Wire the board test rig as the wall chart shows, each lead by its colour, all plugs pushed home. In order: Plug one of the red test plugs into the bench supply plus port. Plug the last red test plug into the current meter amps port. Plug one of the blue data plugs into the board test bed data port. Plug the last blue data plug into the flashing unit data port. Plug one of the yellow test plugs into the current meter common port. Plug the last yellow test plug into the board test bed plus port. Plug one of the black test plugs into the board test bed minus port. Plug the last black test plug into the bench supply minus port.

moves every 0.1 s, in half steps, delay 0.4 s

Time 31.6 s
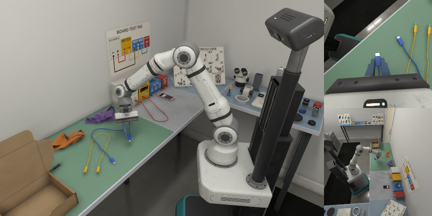C531 R461681487510589456403500477016e525575488

R540500623500558498500
R539500625500558498500
R539500627502558500500
R539500627502558500500
R541502628502558498500
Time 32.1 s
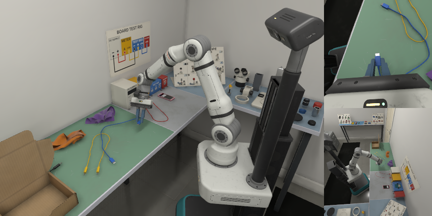C531 R471680516488589456403500525016e537571499

R541502628502558498500
R541500628502558500500
R541500628500558500500
R541500630500560500500
R543502630502560498500
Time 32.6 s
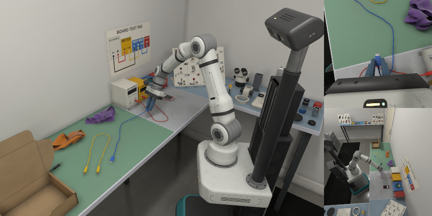C531 R483681554467589470434500575016e546572511

R545502631502558498500
R545500631502558500500
R545500631502560500500
R545500629502560500500
R543502628500558500500
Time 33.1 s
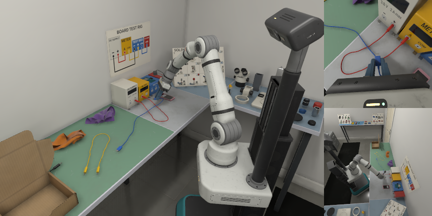C531 R494681588456590492483501599016e552576522

R541504626500556498500
R528512611502548498500
R513520592502538500500
R495528568502524500500
R483532546502512500500
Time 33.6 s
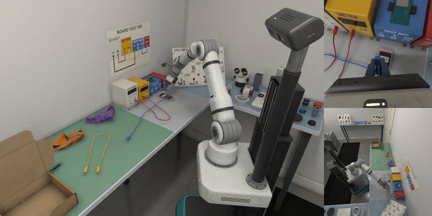C531 R506681623458590515537501593016e556584534

R479526525
R486516512
R493508505
hold
R498500500
